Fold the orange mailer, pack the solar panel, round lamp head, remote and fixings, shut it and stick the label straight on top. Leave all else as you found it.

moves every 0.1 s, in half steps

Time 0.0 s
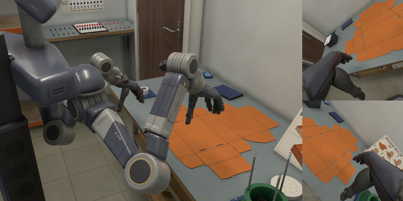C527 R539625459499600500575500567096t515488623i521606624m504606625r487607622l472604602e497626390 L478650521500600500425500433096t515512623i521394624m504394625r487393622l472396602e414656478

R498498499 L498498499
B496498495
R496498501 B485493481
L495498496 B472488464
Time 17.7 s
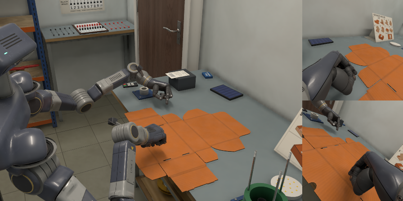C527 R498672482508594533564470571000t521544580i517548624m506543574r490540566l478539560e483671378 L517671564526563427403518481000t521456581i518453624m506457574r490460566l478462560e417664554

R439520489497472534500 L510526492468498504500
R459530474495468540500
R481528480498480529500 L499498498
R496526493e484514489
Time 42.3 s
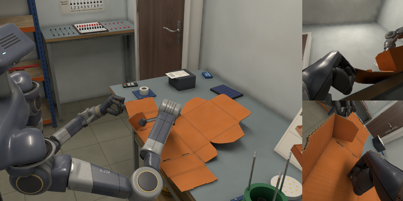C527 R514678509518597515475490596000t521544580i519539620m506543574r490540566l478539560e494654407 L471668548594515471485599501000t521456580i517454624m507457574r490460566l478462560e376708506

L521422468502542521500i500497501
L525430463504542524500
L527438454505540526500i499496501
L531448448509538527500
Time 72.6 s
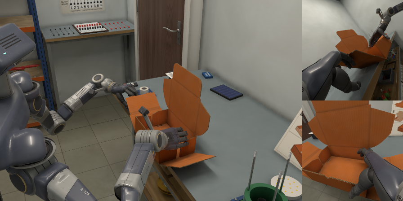C527 R509665479473571565591496542096t495499622i521630607m504630608r488630605l469625584e483640358 L479668554562564454449577538047t515485625i524422626m506423625r490460566l479461560e383690548

L534466453486522482500t500491499i500506499m500505499r500499498l500500498e538490506
L534460453492528492500t501483497i499509499m500508498r500500497l501500497
L534458453500532500500t499500500i500499500m500499500r500500501l501500500
L532462453505530504500t500506501r500500502
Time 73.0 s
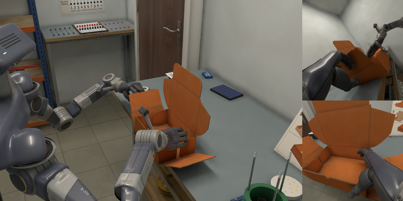C527 R509664479473571565591496542096t495499622i521630607m504630608r488630605l469625584e483640358 L485661545556556439462583541029t516473623i523430625m506429624r490460564l479461558e393684551

L532470453505528504500m500493501l500500502
L530476452501524502500t500504500m500495501
L527482455500518500500
L516490471500510500500m500501500
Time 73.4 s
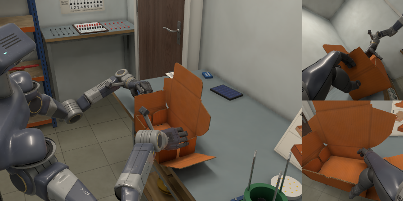C527 R509664479473571565591496542096t495499622i521630607m504630608r488630605l469625584e483639358 L492655533541559430470581550044t515483624i524425625m506422626r490460566l479461560e404677553

L505496489500504500500
Li500498500
hold
hold
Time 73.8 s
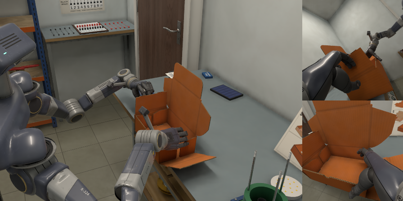C527 R509664479473571565591496542096t495499622i521630607m504630608r488630605l469625584e483639358 L493654532540559429471581551044t515483624i523425625m506423625r490460566l479461560e405676553

hold
hold
L498498501
Li501498500
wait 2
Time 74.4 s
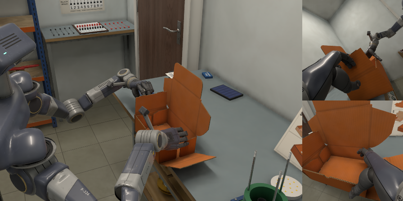C527 R509664479473571565591496542096t495499622i521630607m504630608r488630605l469625584e483639358 L492654532540558429471581551044t515483624i524424625m506423625r490460566l479461560e405676553

L507502481504504501500e505492504
L515506467509508505500
L518506464516506509500
L518508465525504513500i500499501
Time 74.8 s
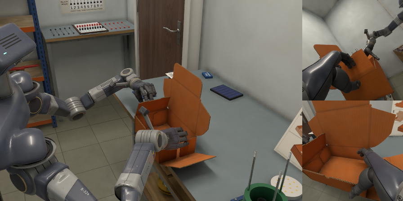C527 R509665479473571565591496542096t495499622i521630607m504630608r488630605l469625584e483640358 L495655527535565432470576557044t515483624i524424625m506423625r490460566l479461560e407673554

L515510469535502518500
L511514474542500522500i499498501
L508520479544500522500e515446521
L507524483540500519500
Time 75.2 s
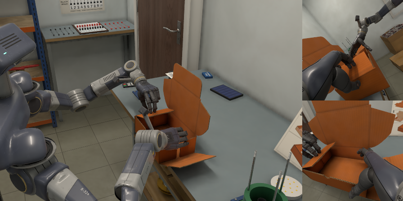C527 R509665479473571565591496542096t495499622i521630607m504630608r488630605l469625584e483640358 L497659523523586454461551577045t515483624i523423626m506423625r490460566l479461560e411663558

L503528490535500518500
L502530494529500514500i500501499
L501522496518500509500
hold
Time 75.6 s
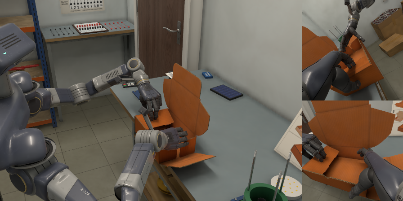C527 R508665479473571565591496542096t495499622i521630607m504630608r488630605l469625584e483640358 L497664522514595473457530585044t515483624i523424625m506423625r490460566l479461560e414657559

hold
Lm501501501
L498502499502500501500t500496500i500503500m500500501
L501504496508502494500t500495500i500504500
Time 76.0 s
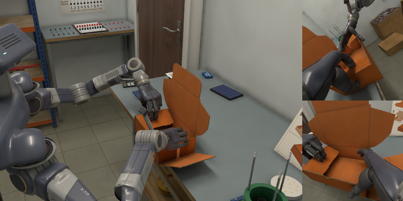C527 R509665479473571565591496542096t495498622i521630607m504630608r488630605l469625584e483640358 L497665522513596474457529585044t515482624i523424625m506422626r490460566l479461560e414657559

L502506492515502490500i500499500
L500510494524498488500t500501500i500499500m500501499
L497514495530496488500t500493499i500503500m500504499r500500499l500500499
L496518499535496487500m500504499r500500498l500500498e484488512
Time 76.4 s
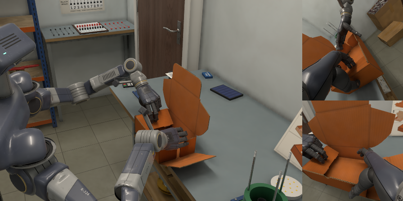C527 R508665479473571565591496542096t495498622i521630607m504630608r488630605l469625584e483640358 L498666521522597491458518589041t515480624i523424625m506424625r490460566l479461560e412657561

L494518498537496487500r500500497
L494516498537498485500i500504500m500503500
L494516498537500485500t501496500i500504500l501500499
L494516500535502487500t501495499i500505499m500503499
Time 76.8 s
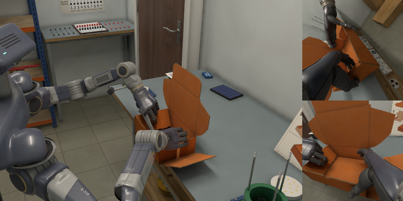C527 R508665479473571565591496542096t495498622i521630607m504630608r488630605l469625584e483640358 L497669522532593519458496591032t515475624i523428625m506428625r490460563l478461558e409654563

L496512501528502489500t501494499i500505499m500503499r500499499
L498506501517502492500t500493499i500505499m500504499l500500499
L498502499t500493499i500505500r500499498
L498500499500500500500t500493499i499505500m500503500l500499499
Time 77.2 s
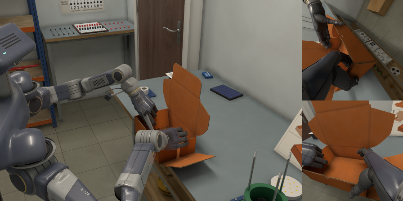C527 R508665479473571565591496542096t495498622i521630607m504630608r488630605l469625584e483640358 L497671523538587531458486590024t515471623i524432624m506432624r490459562l479461557e408653564

Lt501491498i499506499m500504499l500499499
L499500504t501489497i499507498m500504499r500500499
L496500507498500499500t501488497i500507498m500504499l500500499
L496498507491500495500t501488497i500508499m500504500r500500499
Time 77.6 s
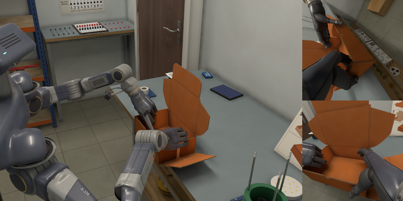C527 R509665479473571565591496542096t495498622i521630607m504630608r488630605l469625584e483640358 L496671524537588530458487590015t515466623i523435624m506437623r490459561l478460555e407654564

L497496503482500491500i499508498m500504499
L497498503478500490500t502489497i499509498m500505499r500500499l501500499e473532499
L497498503476500489500t502487496i499508498m500506498
L497498503476500489500t502487495
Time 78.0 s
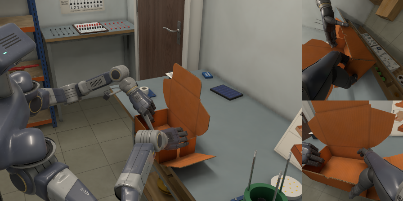C527 R509665479473571565591496542096t495498622i521630607m504630608r488630605l469625584e483639358 L496670524544588516458504591006t515462622i523441623m506441623r490459560l479460554e402661564

L498498501478500490500t502485495i499506498m500506498r500499499
L500498500488500492500t502485495i499507498m499507498l500499499
Lt502484494m499508497
Lt503482493i499509497m499510496r500500499
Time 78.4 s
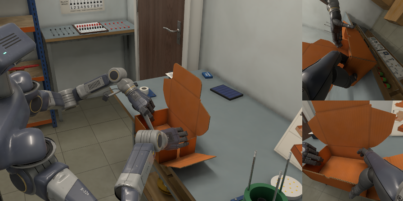C527 R509665479473571565591496542096t495498622i521630607m504630608r488630605l469625584e483639358 L496670525549587507458516590004t515461622i523443624m506441623r490458559l478459553e399666562

Lt503481492i499509497m500511495
Lt503479492i498510497r500500499l500500499
Lt504478491m499512495
Lt504477490i498511496m499512494
Lt504476489m499513493r500499499
L499500498501500502500t504475488i499512495m499514493l500500499
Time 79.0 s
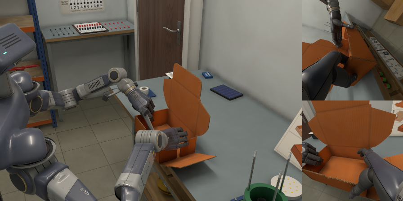C527 R509665479473571565591496542096t495498622i521630607m504630608r488630605l469625584e483640358 L496670525548587507458516590004t515461623i523443624m507442624r490458558l478459552e399666562

L501498496511500511500t503478491i499510496m498512494r499499498
L504498495523500523500t503481493i499508497m498511495l500499499
L504498495527500528500t503483493i498507497m499509495
L504500495527500528500t502484494i498506498m500507496e551430502
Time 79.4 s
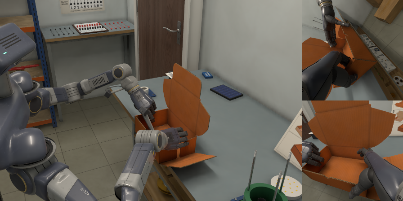C527 R509665479473571565591496542096t495498622i521630607m504630608r488630605l469625584e483640358 L496670524535591520458497591004t515462623i523443624m505443623r489457556l478458551e406656564

L502508499515500521500t502485494m500506497
L500516500503498513500t501485495i499506498m500505498
L499522502497498512500t501486495i500505498m500504499
L499530502495498511500
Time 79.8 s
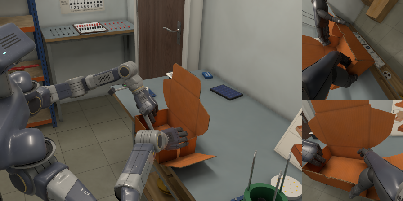C527 R509665479473571565591496542096t495499622i521630607m504630608r487630605l469625584e483640358 L496672524524594526458486590004t514463624i523443624m505444622r489457556l478458551e412650563

L501532504495498511500m500503499
L501536504495498511500
L500536506i499503499m500501500
hold
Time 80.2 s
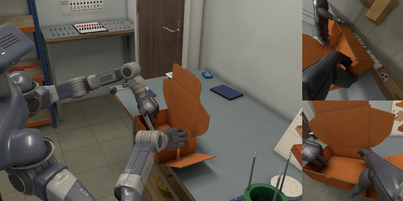C527 R508665479473571565591496542096t495500622i521630607m504630608r487630605l469625583e483640358 L496673523520595524458486590005t514465624i523445623m505445622r489457553l478458551e413650562

L498534508496500505500
hold
hold
L498522506500500500500t503484495
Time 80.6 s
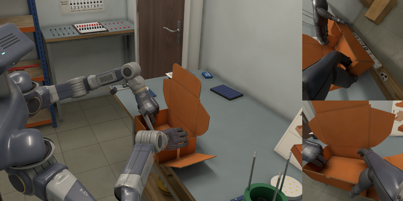C527 R508665479473571565591496542096t495500622i521630607m504630608r487630605l469625583e483640358 L496673523520595525458485590005t514465624i522445623m505445622r489457553l477458551e414650562

L499510504505500495500t503485495i500501499
L498498499508502492500t502486496i500501500m500500501
L499488498509502490500t502488496
L501496496503500497500t501489496i500504499m500502499e497492503
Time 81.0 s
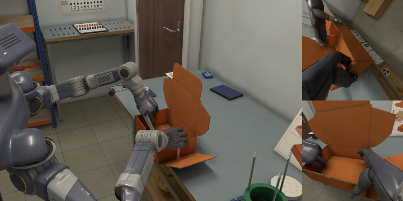C527 R509665479473571565591496542096t494499622i521630607m504630608r487630605l469625584e483640358 L497671524525591531458481589006t515464624i523443624m506443624r489457556l478458551e413649563

L501510498498500506500
L501520498495500509500
L501524498495498509500i499503499
L500534500495498511500m501500500
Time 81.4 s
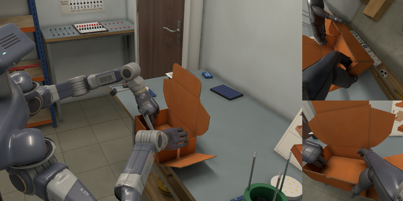C527 R509665479473571565591496542096t494500622i521630607m504630608r487630605l469625584e483640358 L497673523520593529458481589006t514466624i523445624m506445622r489457553l478458551e414648562

L499540502495498511500i500501500
Rl502497503 L499540504495498509500m500499501
Lt503486496
hold
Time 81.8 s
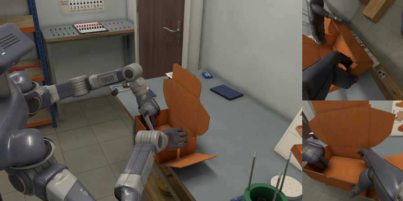C527 R508665479473571565591496542096t495500622i521630607m504630608r487630605l468625584e483640358 L497674523517594529458480589008t513468624i523445624m506444623r489458551l477458551e415648561

hold
hold
hold
L496516505491500495500t503482494i499501499m500502499
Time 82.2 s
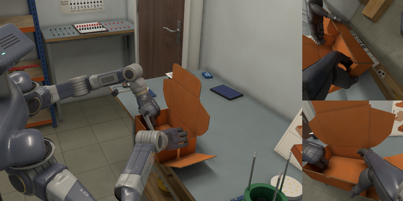C527 R509665479473571565591496542096t495500622i521630607m504630608r487630605l468624584e483640358 L497674523518594530459480589009t514469625i523445624m506444623r489458551l477458551e416648561

L495500505489502487500t503478493i499503499m500503499
L495486505489502480500t503477492m500503498
L495480503489500480500
L496490501488500491500i500503498
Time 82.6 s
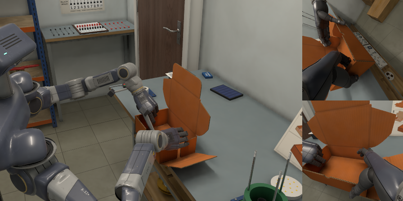C527 R509665479473571565591496542096t494499622i521630607m504630608r487630605l468624584e483640358 L497671523529593524458489590005t517465624i523445624m506446622r489456556l478458551e411652563

L499508498491500502500t500481493i499505498m500502499
L501520498492498508500e503504497
L501526498493498511500
L502536501492498512500i500503499
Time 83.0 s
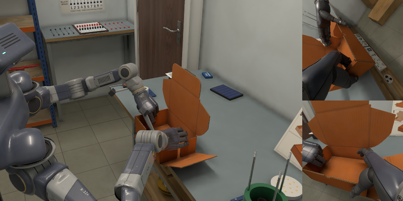C527 R509665479473571565591496542096t494500622i521630607m504630608r487630605l468624584e483640358 L497673523525594521458491590005t515467625i522447623m506447621r489457554l478458551e411652563

L501544502492498512500t502479492i500502499
L501544504
hold
L500542506496500507500
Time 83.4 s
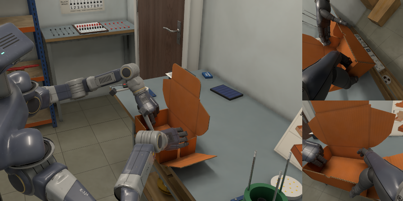C527 R508665479473571565591496542096t494501622i521630607m504630608r487630605l468624584e483640358 L497673522523595521458490590006t514469624i522448623m506447621r489457552l477458551e412652562

hold
hold
L500542506496500507500t504468487i499505498m500504498
L500542508500500508500t505463483i499508496m499507497
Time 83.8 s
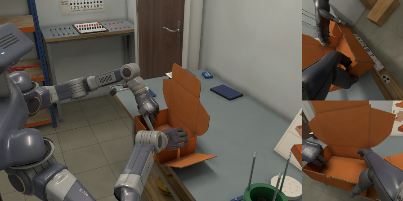C527 R508665479473571565591496542096t494501622i521630607m504630608r487630605l468624584e483640358 L497673523522595522458489590004t514468624i522448622m506448621r489457552l477458551e413651562

L500542508504498509500t506463483
L497542510501498511500
Lm500506497
L500540508498500508500
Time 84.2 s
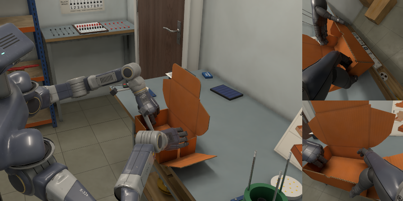C527 R508665479473571565591496542096t494501622i521630607m504630608r487630605l468624584e483640358 L497673523520595526458485590003t514466624i523448622m505448621r489458552l477458551e414649562

hold
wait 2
L497540510498498508500t504470487i498506498m500503498
L497542510502498509500t504474490i499503499m501502500
L497542510504500509500t503477491i499502499m501500500
